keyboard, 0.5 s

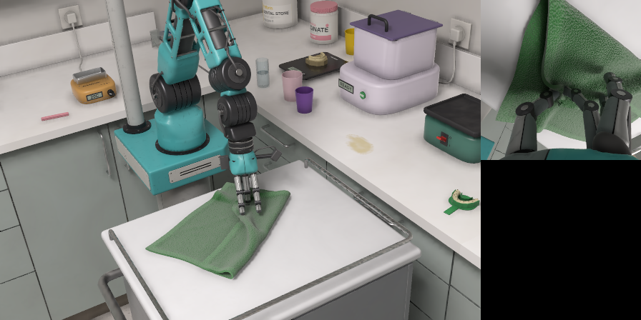R -46 827 1207, 3 98 -20, 13 -20 -97, 1, tips 0 -9 121, 19 66 122, 0 6 124, -19 66 122. Camera 859, -4 51 86, 100 7 0

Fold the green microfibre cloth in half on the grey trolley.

> d46 s50 k1 e17 x1
